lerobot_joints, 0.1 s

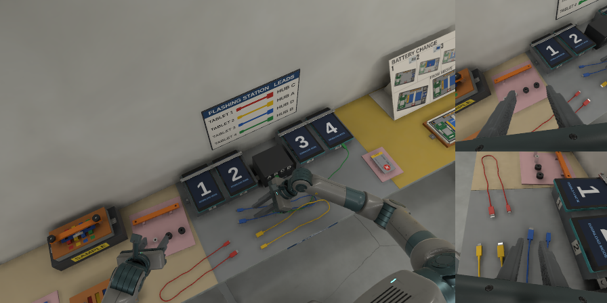R joints 35 22 -43 102 -121 73 -25, 601 14 885, 18 64 -75, 96 -28 0, 30. L joints 94 83 -92 126 -104 55 25, 578 392 1113, 58 -25 -78, -39 -92 0, 60. Torso joints 788. Base. Camera 110 217 2179, 52 -14 -84, -43 -90 -11
{"right_j1.pos": 34.8, "right_j2.pos": 22.2, "right_j3.pos": -43.4, "right_j4.pos": 101.9, "right_j5.pos": -121.3, "right_j6.pos": 72.6, "right_j7.pos": -24.9, "right_grip.pos": 23, "left_j1.pos": 94.1, "left_j2.pos": 82.7, "left_j3.pos": -92.2, "left_j4.pos": 125.8, "left_j5.pos": -103.9, "left_j6.pos": 54.9, "left_j7.pos": 25.0, "left_grip.pos": 47, "t1.pos": 787.7, "forward.pos": 0.0, "left.pos": 0.0, "turn_left.pos": 0.0}

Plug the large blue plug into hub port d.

{"right_j1.pos": 35.2, "right_j2.pos": 18.0, "right_j3.pos": -45.7, "right_j4.pos": 96.4, "right_j5.pos": -124.0, "right_j6.pos": 70.2, "right_j7.pos": -26.2, "right_grip.pos": 23, "left_j1.pos": 94.1, "left_j2.pos": 82.7, "left_j3.pos": -92.2, "left_j4.pos": 125.7, "left_j5.pos": -103.9, "left_j6.pos": 54.9, "left_j7.pos": 25.0, "left_grip.pos": 47, "t1.pos": 787.7, "forward.pos": 0.0, "left.pos": 0.1, "turn_left.pos": 0.0}
